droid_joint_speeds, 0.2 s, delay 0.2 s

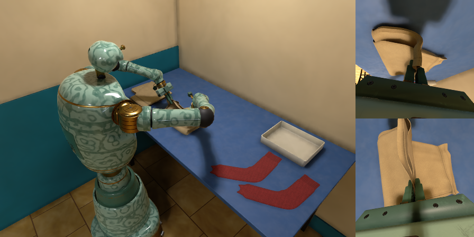R joints 92 37 -105 90 115 -47 -37, 550 -93 886, 15 54 -83, 98 0 18, 5. L joints 89 40 -99 90 113 -51 -36, 553 104 889, 16 -54 -83, 98 1 19, 5. Torso joints 307. Base. Camera -274 -983 1778, 50 62 -61, 76 -65 -4

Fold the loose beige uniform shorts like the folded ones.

[-0.17, -0.33, 0.16, -0.77, 0.63, -0.55, -0.29, 0.98, -0.14, -0.34, 0.13, -0.78, 0.63, -0.50, -0.31, 0.98, 0.000, 0.000, 0.000, 0.00]
